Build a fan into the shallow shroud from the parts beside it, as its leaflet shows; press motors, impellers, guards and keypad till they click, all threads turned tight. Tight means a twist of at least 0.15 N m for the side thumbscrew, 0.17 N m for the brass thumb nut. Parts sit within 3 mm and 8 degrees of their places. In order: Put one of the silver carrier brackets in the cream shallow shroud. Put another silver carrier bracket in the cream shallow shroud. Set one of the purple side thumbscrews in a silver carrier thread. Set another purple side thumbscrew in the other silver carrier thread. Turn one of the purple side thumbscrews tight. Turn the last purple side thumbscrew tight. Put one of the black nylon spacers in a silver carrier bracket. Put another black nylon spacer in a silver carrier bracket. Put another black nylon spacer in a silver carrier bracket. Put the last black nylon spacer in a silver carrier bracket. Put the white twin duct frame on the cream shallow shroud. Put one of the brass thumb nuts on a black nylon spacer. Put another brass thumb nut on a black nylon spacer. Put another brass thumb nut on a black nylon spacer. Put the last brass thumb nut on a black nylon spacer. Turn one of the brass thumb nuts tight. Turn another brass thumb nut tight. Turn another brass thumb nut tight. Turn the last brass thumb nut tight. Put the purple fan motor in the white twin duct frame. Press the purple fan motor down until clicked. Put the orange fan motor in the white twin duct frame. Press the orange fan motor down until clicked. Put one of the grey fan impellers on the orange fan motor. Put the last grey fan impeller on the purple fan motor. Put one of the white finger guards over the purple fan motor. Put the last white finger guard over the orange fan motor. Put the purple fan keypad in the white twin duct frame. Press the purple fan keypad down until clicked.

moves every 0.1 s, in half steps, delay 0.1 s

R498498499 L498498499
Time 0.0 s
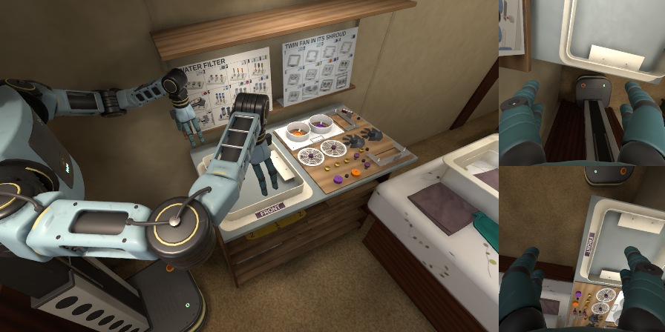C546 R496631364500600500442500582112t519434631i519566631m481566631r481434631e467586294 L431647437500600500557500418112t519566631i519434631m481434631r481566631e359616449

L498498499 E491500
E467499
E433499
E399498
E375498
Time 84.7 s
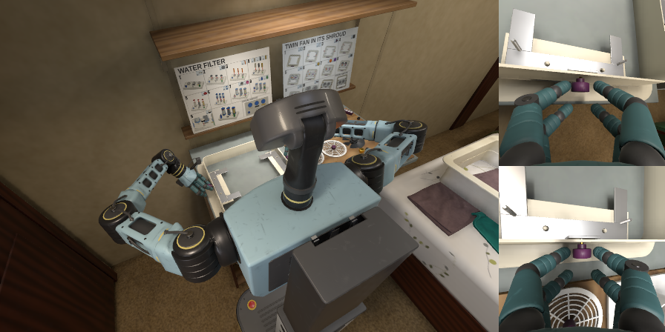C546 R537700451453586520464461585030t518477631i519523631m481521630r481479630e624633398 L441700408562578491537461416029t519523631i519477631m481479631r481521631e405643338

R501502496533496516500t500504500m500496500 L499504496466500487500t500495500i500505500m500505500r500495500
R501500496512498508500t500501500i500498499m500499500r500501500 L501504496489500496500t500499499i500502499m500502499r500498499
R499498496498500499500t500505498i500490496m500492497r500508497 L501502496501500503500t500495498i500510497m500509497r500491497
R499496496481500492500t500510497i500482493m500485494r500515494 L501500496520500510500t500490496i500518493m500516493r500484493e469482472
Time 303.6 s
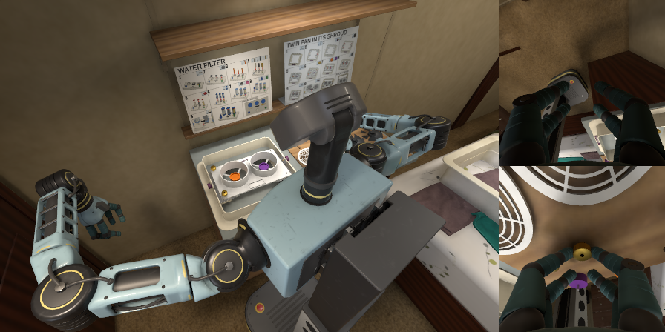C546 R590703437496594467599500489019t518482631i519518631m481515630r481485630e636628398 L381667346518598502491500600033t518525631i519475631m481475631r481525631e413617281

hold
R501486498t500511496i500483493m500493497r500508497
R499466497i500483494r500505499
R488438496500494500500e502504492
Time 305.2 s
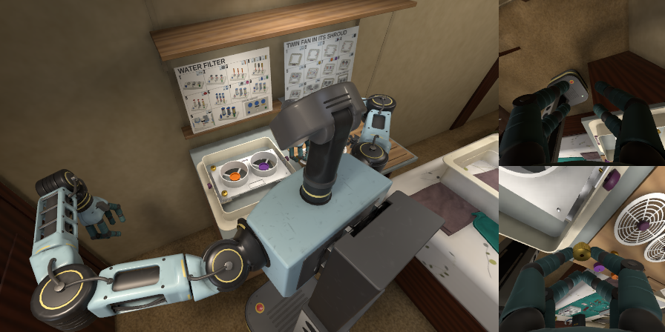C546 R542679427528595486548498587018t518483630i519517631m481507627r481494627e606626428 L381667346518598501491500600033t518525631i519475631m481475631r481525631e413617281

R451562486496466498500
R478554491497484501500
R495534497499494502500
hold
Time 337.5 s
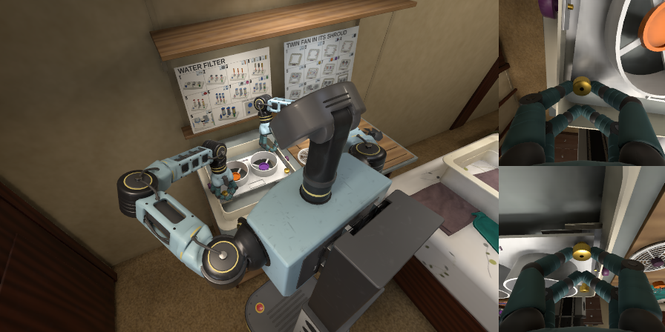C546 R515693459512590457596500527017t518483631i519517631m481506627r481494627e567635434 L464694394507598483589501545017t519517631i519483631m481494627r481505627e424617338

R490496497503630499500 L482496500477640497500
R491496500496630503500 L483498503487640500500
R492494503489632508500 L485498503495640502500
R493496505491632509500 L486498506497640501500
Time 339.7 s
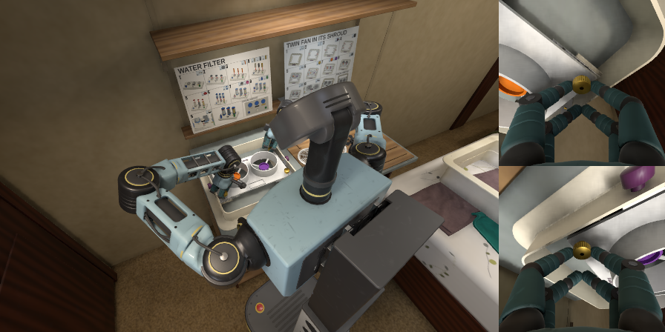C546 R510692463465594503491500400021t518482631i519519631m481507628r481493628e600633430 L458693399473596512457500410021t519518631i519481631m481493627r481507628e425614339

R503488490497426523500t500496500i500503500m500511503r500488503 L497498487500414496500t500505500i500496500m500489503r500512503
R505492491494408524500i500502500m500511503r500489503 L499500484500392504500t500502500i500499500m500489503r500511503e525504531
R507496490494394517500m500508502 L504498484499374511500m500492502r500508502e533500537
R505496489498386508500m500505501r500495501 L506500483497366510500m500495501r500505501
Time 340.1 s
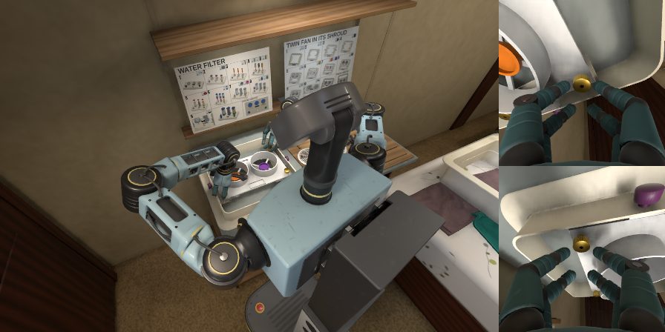C546 R511689462456589487528499404030t518477631i519523631m481517630r481482630e601634430 L458692398474596500500500400031t519523631i519477631m481483630r481518630e426615341

R505498489505380498500m500503501e408500527 L508502484498362508500m500497501
R504496488510380494500 L508502484498362504500
R505494489513380493500 L509498487499362502500
R509494491509380496500m500501500 L513496488504362500500
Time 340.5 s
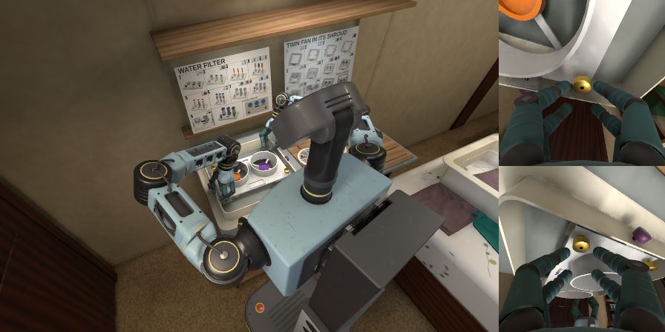C546 R512689460473588462582500443030t518477631i519523631m481522631r481478631e588635434 L460693395478595478571500430029t519523631i519477631m481478631r481522631e431617346

R510494494503380499500 L516496490510360498500e479506480
R511496496498380499500 L517500493518360500500r500501500e468498466
R510498498496380498500 L518502496528360503500e463486454
R509502500503380499500 L518502500526362506500
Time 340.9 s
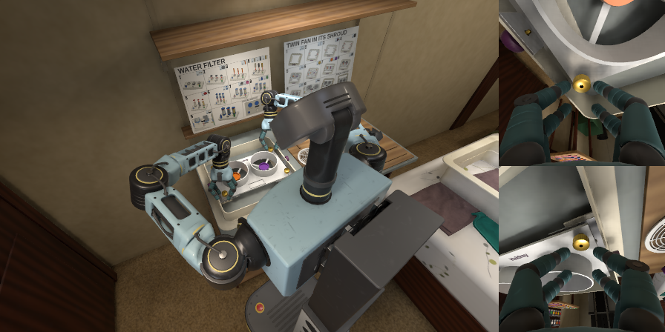C546 R515688459503589455600501508030t518477631i519523631m481523631r481477631e572634435 L463692394500596473600501504029t519523631i519477631m481477631r481522631e427618343

R511504501511380505500 L516500504515362505500
R513508502520380514500 L513496509498360495500
R514512503523382525500 L508490515487360478500
R512512506520382528500 L503484517484360461500
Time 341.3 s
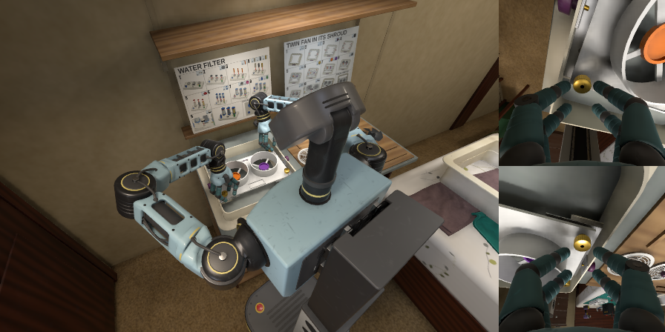C546 R517689460528591471571501571030t518477631i519523631m481523631r481477631e566632435 L465693395513599489566500575029t519523631i519477631m481477631r481523631e423616337

R509510509511382522500 L496480516490362450500e456520428
R504506511503382508500 L492480512498362454500
R499506511501382494500 L491486509504362466500
R495506509503384486500 L492492507505364482500
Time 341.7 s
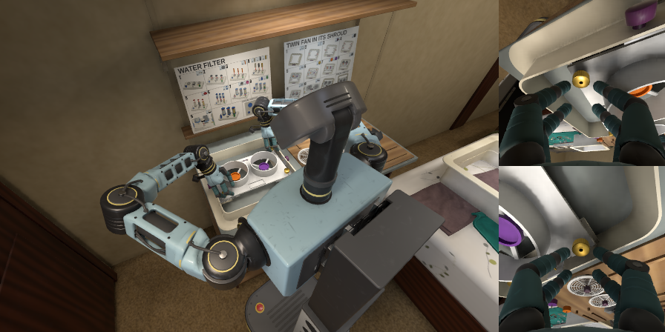C546 R518691463527596500500500600030t518477631i519523631m481523631r481477631e575630435 L466690399542590509480499598029t519523631i519477631m481477631r481523631e415618323

R495508509505390487500 L495498506500372496500
R496506507503402490500 L497504505493388505500e519432507
R496506507503422495500 L499516506489408508500
R497504505501444498500t500504500i500495500m500495500r500504500 L500522504489432508500t500496500i500504500m500505500r500496500
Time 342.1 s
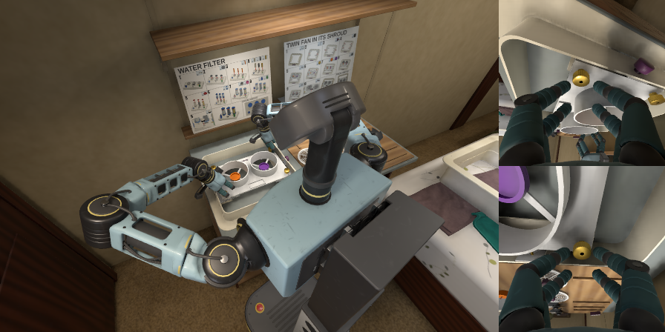C546 R517692465528594518447500585030t518477631i519523631m481523631r481477631e576629435 L464689400530589534425500566029t519523631i519477631m481477631r481523631e415612319

R499502502500466500500 L499522502491458504500
R498500499t500504500i500495500m500495500 L498514499t500496500i500505500m500505500r500496500
R499498497500498500500t500504500i500495500m500495500r500504500 L498506499499496502500t500496500i500504500m500505500r500496500
R502498496500514500500t500504500i500500499r500504500 L500502496503514499500t500496500i500504500r500496500
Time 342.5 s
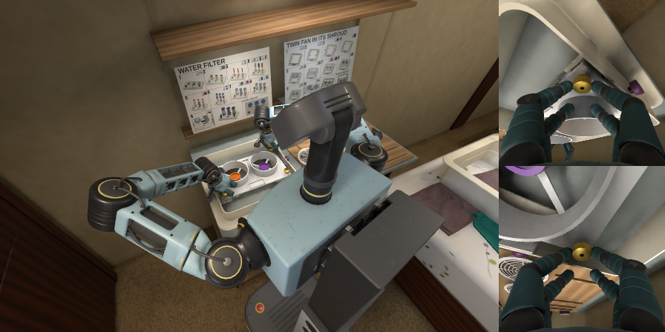C546 R517693466523594525426500568022t518481631i519519631m481519631r481481631e578629435 L464693401516592536408500540022t519519631i519481631m481482631r481520631e418607324

R503498495500534500500t500502500i500496499r500502500 L503498495509534496500t500499500i500503499m500503499r500498500
R504500493499558502500t501506498i500488496m500491497r500509497 L504498493511560492500t500494498i500512496m500510496r500491497
R505500491498582504500t501511495i500480492m500484492r500515493 L507496490513586488500t500489495i500519492m500517492r500484493
R506500488497602510500t500513494i500479491m500483491r500517492e479506501 L505498489509610491500t500487494i500521491m500517492r500483492
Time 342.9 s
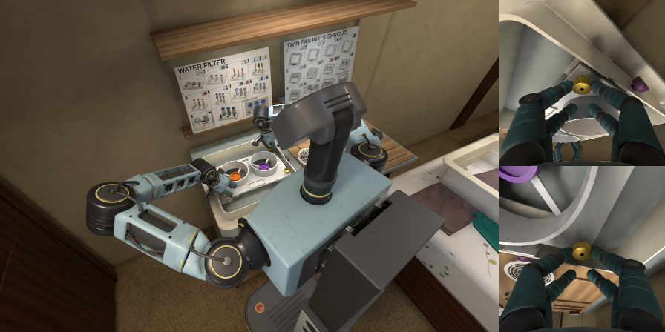C546 R517693465526594521438500579019t518482631i519518631m481514631r481485630e576630435 L464693401523590536416500554020t519518631i519482631m481487630r481515630e416609322

R508500484496616516500t500515495i500478491m500487494r500513495e498508499 L506498488504626497500t500486495i500522491m500513494r500487494
R505500482497624514500t500514495r500509496e498510499 L506500488498636513500m500509496r500490496
R500498482499628502500e483512498 L507502486496640529500
R495496484494630486500e453512499 L506504483501640543500
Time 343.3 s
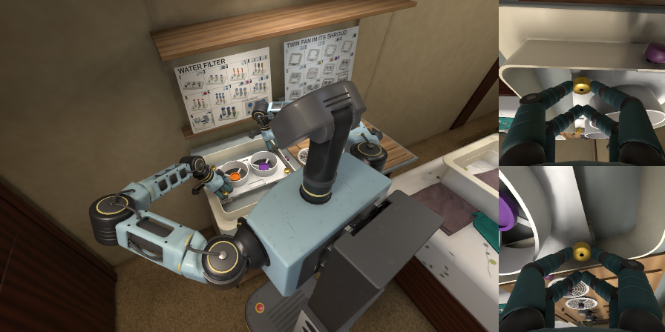C546 R518694463527596501497500600017t518483631i519517631m481505627r481494627e575631435 L466693399543589514468500595018t519517630i519483631m481496627r481507627e415619323

R488496487486630470500 L505504482509640549500
R487494491479630471500 L498504481517638542500
R488496494483630480500 L494504481515640528500
R489496495491630491500 L488500485504640509500e521498529
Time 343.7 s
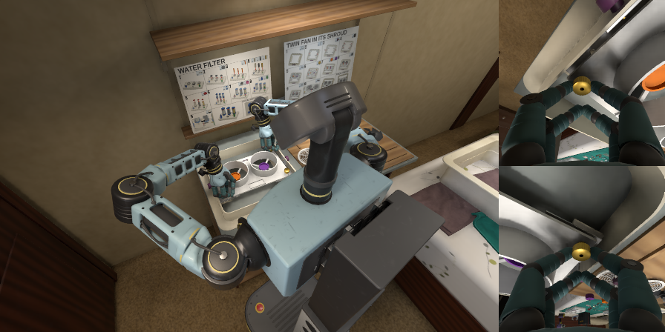C546 R517693460529592473567501574017t518483631i519516631m481505627r481494627e566633435 L466694396519598490548500588018t519517630i519483631m481495627r481507627e422617336

R489496495497630496500 L485498490487640495500
R490498497500630500500 L482496495475638492500
R489498499502630501500 L482496500474638494500
R491496500499630502500 L483498503481638497500
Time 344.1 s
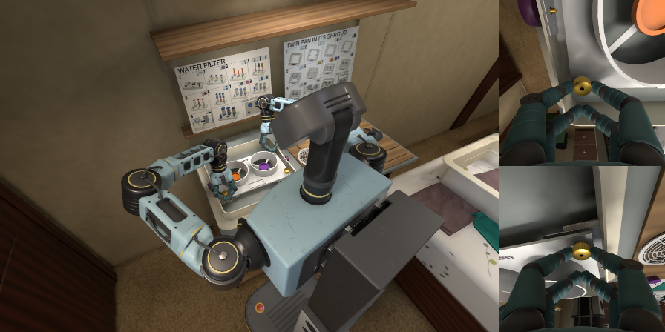C546 R514693459504590456600499508017t518483631i519516631m481505627r481494627e571636435 L463694394504597477597502525017t519517631i519483631m481495627r481507627e426618341

R492496503493630505500 L485498503491640500500
R495496506489630508500 L486500506497640501500e516484513
R495496506494630508500 L487500507499640502500
R495496506500628500500e590484474 L490500511501640498500
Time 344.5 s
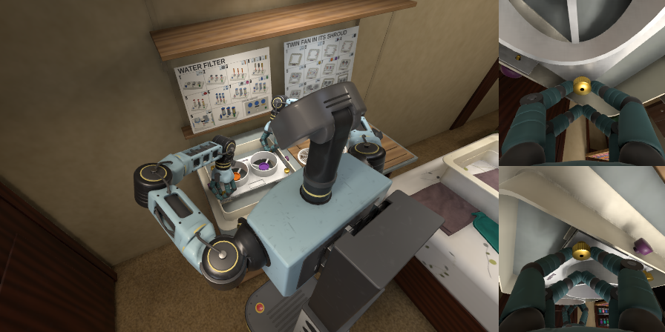C546 R512693460471588463578500437017t518483631i519516631m481505627r481494627e589637433 L460694394484595474585500447017t519517631i519483631m481495627r481507627e430618346

R495498506505622489500e561476482 L492500512503640495500
R495500506505608480500 L494500512503636490500
R496500507504590475500 L496500512501628489500
R497500505502566479500 L501500512500614496500
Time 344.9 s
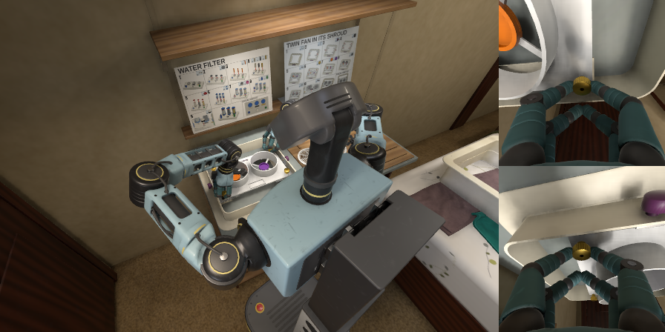C546 R510693462458590492517499401017t518483631i519517631m481505627r481494627e600634430 L458694397472596494520500402017t519517631i519483631m481495627r481507627e428615343

L504500509502598505500
R501498498503516495500 L504498504504572511500
L504498502
L503500499502516505500
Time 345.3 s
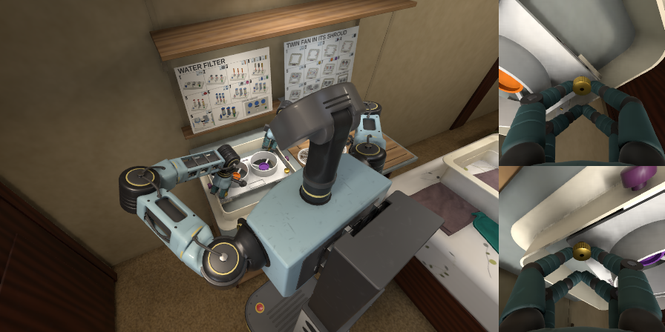C546 R510693463466594504488499401017t518483631i519517631m481505627r481494627e599633431 L458694399474596512460500408017t519517631i519483631m481495627r481507627e425614339

L501500498
hold
hold
R504490497500496500500t500507498i500488496m500495498r500505498 L499494497498496499500t500493498i500511496m500505498r500495498
R504480497501490503500t501500500i500500501m500501500r500501500 L499490497497490496500t500499500i500499500m500499500r500499500
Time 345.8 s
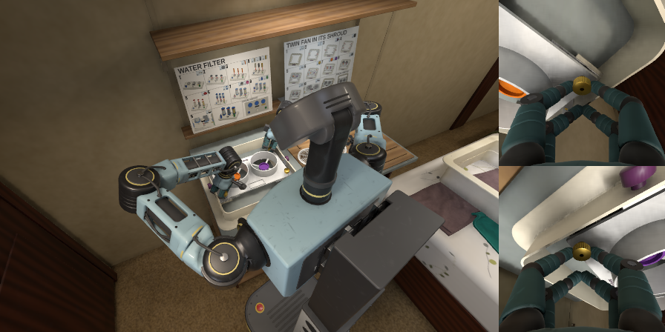C546 R510693463466594504487500401017t518483631i519517631m481505627r481494627e599633431 L459694400472595514454500411017t519517631i519483631m481495627r481507627e425614339

R504474496500476509500t500498500i500502500m500502500r500498500 L498490495497472492500t500502500i500498500m500498500r500502500
R504472493501458516500t500496500i500503499m500504500r500496500 L497492492496454489500t500504500i500496500m500496500r500504500
R503480490498436521500t500494500i500504499m500510501r500491501 L497496487499426493500t500506499i500495499m500490501r500510501e511502514
R505490491496416525500t500496500m500512502r500489502 L498498486500402500500t500505500m500488503r500511502
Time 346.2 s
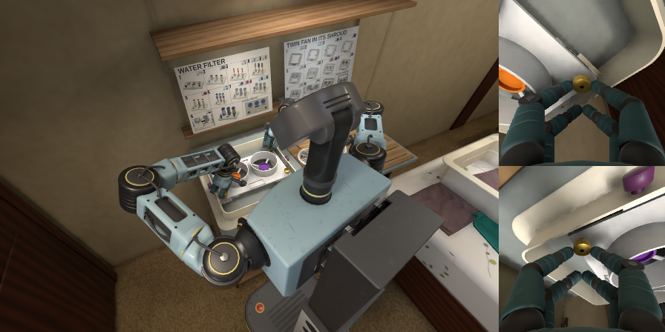C546 R511690463462592500499499400022t519481631i519519632m481508627r481492627e601633430 L458693399474596509466500406023t519519631i519480631m481493627r481509628e425614339

R505496491496400521500m500511503r500490503 L501498485501382507500t500502500i500498500m500489503r500510502
R505498489496388512500m500508502r500492502 L505498485499370511500m500492502r500507502
R504496488501382503500m500505502r500495502 L508500484498364508500m500495501
R504496488507380495500 L508504484497362505500r500503501
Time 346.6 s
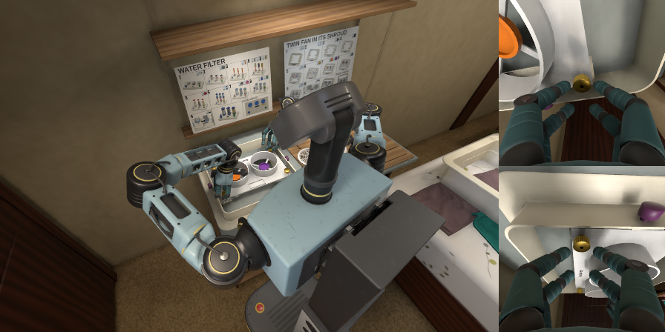C546 R512689461458587475550499413030t519477631i519523631m481520630r481481630e597635431 L459692397472596492528500404031t519524631i519477631m481481630r481520630e429615344

R505496489510380494500r500498501 L509502487499360502500e508516511
R507494490512380495500m500501500 L511498488502360501500m500498500e496512498
R511494492506380496500 L514496489507360499500e485504486
R512496495501380498500 L518496491512362499500
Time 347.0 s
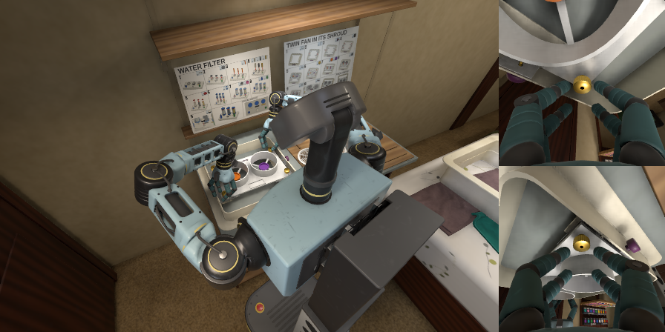C546 R513689459484589458594500466030t519477631i519523631m481522631r481478631e582635435 L460693394486595473589500454031t519523631i519477631m481478631r481522631e431617346

R510498498498380499500 L519500494523362503500
R509500500498380499500 L517502497529362506500
R509502500505380503500 L517500502521360506500
R512506499513380509500 L514498507509360500500
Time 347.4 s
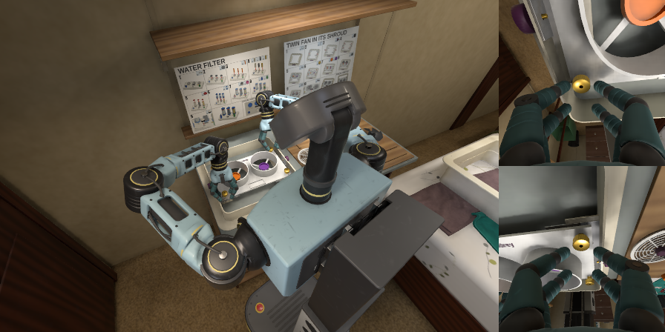C546 R515689459515589457594501534030t519477631i519523631m481523631r481477631e567634435 L464693394505598480594502533031t519523631i519477631m481477631r481523631e425617340

R513510502521382520500 L509492513492360485500e484502478
R515512505524382528500e562482507 L503488515484360469500
R512510508516382526500 L499482515485362454500
R508508511507382517500 L495480513493362452500
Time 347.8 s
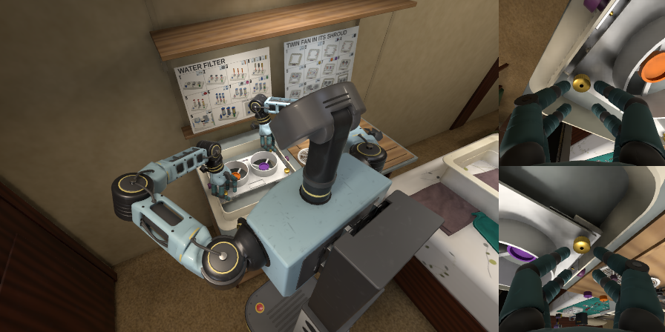C546 R518690461528594483550501587030t519477631i519523631m481523631r481477631e570632435 L466692396522597491540499592031t519523631i519477631m481477631r481523631e422616335

R499506511500382500500 L493484510503362459500
R495504511502382487500 L492490507505362473500e469480419
R495506509504386484500 L493496505503368490500e490450450
R495508509504394488500 L495500506497378501500e513428491
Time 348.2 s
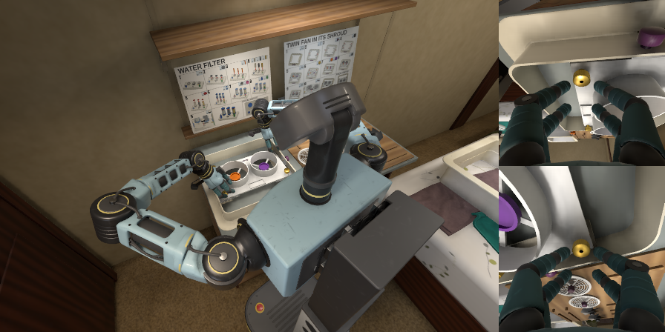C546 R518692463528596505483500599030t519477631i519523631m481523631r481477631e575630435 L465690399542589519461499592030t519523631i519477631m481477631r481523631e415618321

R496508507503412495500 L498510508492398507500e528432525
R497506505502432496500t500505500i500494500m500495500r500505500 L499520506488420510500t499496500i500505500m500504500r500496500e527454539
R498502504501456498500 L498522504490446506500e520480535
R497502501500476500500i500494500r500505500 L497518501494468504500t500496500i500505500r500495500e513498527
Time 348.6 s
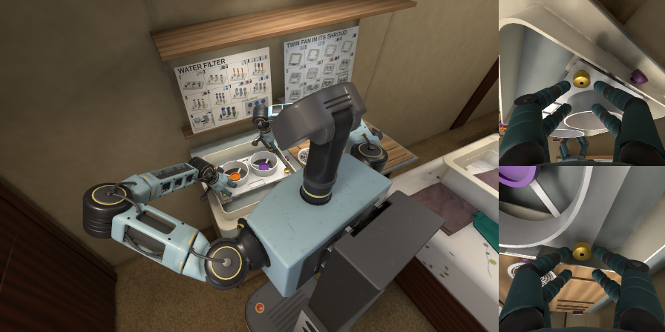C546 R517693465526594523434500575028t519478631i519522631m481522631r481478631e577629435 L464691401521591537414500551029t519523631i519478631m481477631r481522631e417607322

R499500497500492500500t500504500i500495500m500495500r500505500 L498510499497488501500t500496500i500505500m500504500r500496500e504504511
R502498496500506500500t500503499i500494498m500496499r500505498 L501504498500504500500t500496500i500501500r500496500
R503498495500524500500t500508497i500487495m500489496r500512495 L502500496506526496500t500501500m500504500
R503500495499544502500t500513495i500479490m500483492r500518492 L503498495510546494500t500498499i500506498m500503499r500496499
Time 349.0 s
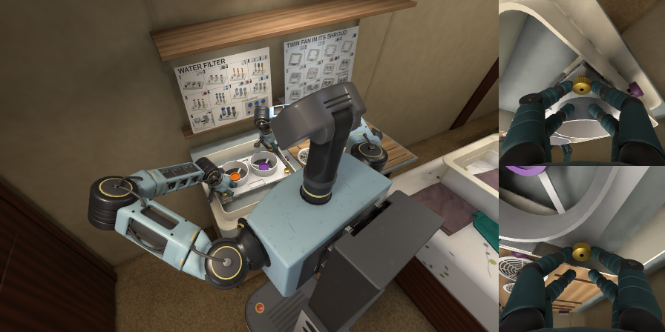C546 R517693466524594525427500568020t519482631i519518632m481516631r481484631e578629435 L464693401515592536408500540021t519518631i519481632m481482631r481517631e419606324

R505500491498570504500t500513495i500479490m500484493 L506496492512574490500t500492498i500515495m500510497r500489496
R505498489497592505500t500514495i500478490m500489495r500511495 L506496488512598490500t500487495i500522491m500516493r500483492
R507498486495610513500 L506498488505618494500t500487495i500522490m500516493r500484492
R506500483496622516500 L506498488501632503500t500485494i500523490
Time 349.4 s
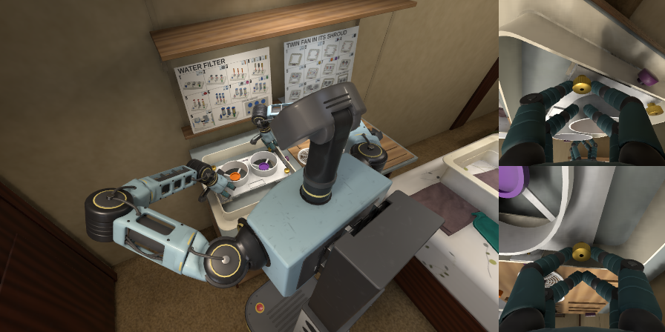C546 R518694465529595515455500589018t518483630i519516631m481506627r481495627e575630435 L465693400532589532429500570018t519517631i519483631m481491628r481507628e415613320

R503498481500628509500 L506500488496638521500r500491496
R497496483498630495500 L507502486497640537500t500486495m500509496
R491494487489630477500 L505504482505640547500e548480583
R488494489482630469500 L501504480513640549500e546470568
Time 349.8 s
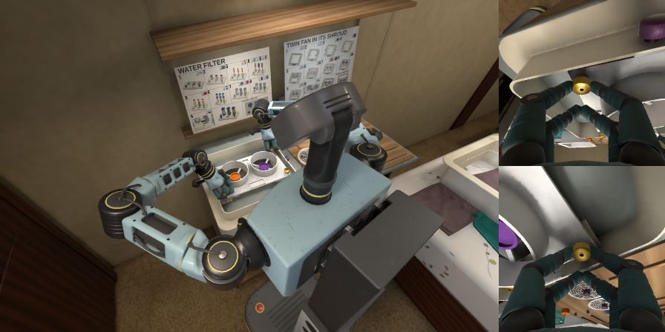C546 R518694462527596493525500597017t518483630i519517631m481507627r481495627e574632435 L466694398538592502498499600018t519517630i519483631m481493627r481505627e417620329

R487494491481630475500 L497504480516640535500e532478543
R488496494487630486500 L491502482512640520500e523488530
R489496495494628495500 L486498488496640503500
R490496497498630499500 L483496494481640493500
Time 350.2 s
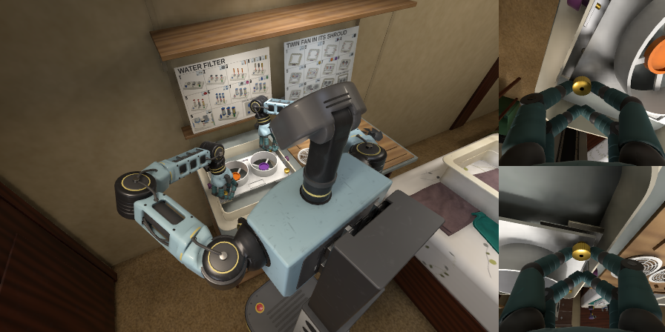C546 R516693459523590463585500552017t518483631i519516631m481507627r481495627e565635434 L465694394511599488572500570018t518517630i519483631m481493627r481505627e423616337

R490496497503630499500 L482496500472640493500
R491496500503630499500 L483496503475638496500
R492496503496630503500 L485498503487640500500
R493496505489630508500e606502482 L486498506495640502500
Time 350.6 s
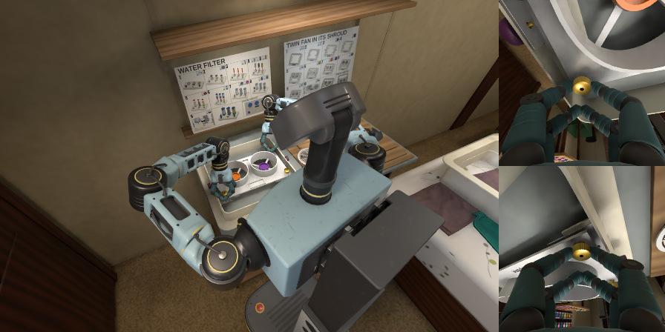C546 R513693459492590457598499480017t518483631i519516631m481507627r481495627e578637435 L462694393498596472600501495018t518517630i519483631m481493627r481505627e428619344

R495494506491630509500e606492477 L487498507499640502500
R495496506495630504500 L489500508500640500500e503482499
R495498506503624495500 L492500512502640496500e491480487
R495498506505616485500 L494500512502638492500
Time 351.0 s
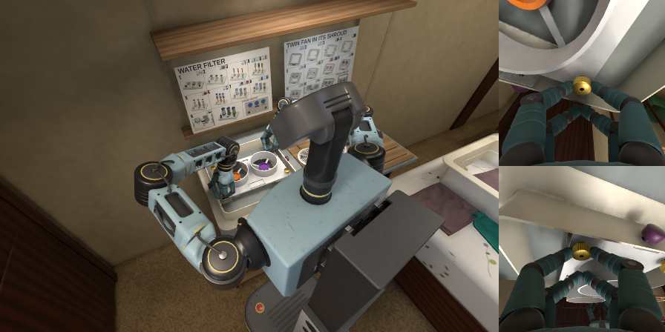C546 R511693461461588472557500418017t518483631i519516631m481507627r481495627e595636432 L459694395476595480565500424018t518517630i519483631m481493627r481505627e431617346

R496500507505600478500 L495500513502632487500
R497500505504580475500 L500500513501624489500
R498500504503552481500 L504500511500608500500
L505498507504588511500
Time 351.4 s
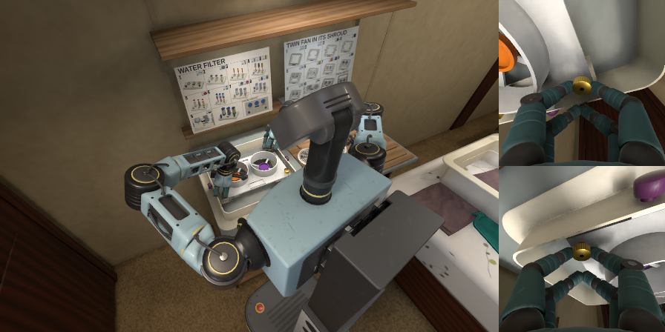C546 R510694463462592500499499400017t518483631i519517631m481507627r481495627e600634430 L458694398474597501493500400018t518517630i519483631m481493627r481505627e427615341

L505498503504556511500
L504498500
hold
hold
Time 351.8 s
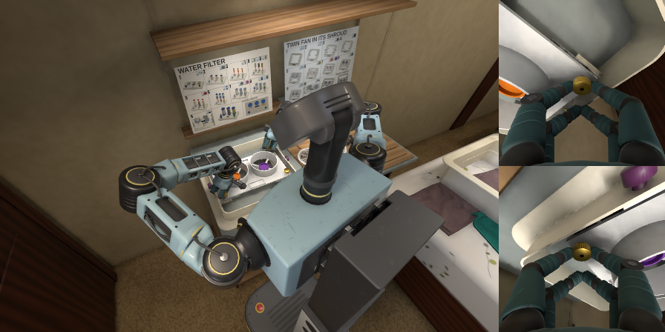C546 R510694463466594505487500401017t518483631i519517631m481507627r481495627e599633431 L458694400473595514455500411018t518517630i519483631m481493627r481505627e425614339

hold
R504488497499496502500t500507498i500489496m500495498r500504498 L501494498t500493498i500512496m500505498r500496498
R504480497500490504500t500499500i500499500m500501500r500501500 L501490498500498500500t500499500i500499500m500499500r500499500
R503472495502474510500t500498500i500502500m500502500r500498500 L499490497499492497500t500502500i500498500m500498500r500502500
R504472493501456516500t500496500i500503499m500504500r500496500 L500490496498484495500t500504500i500496500m500496500r500504500
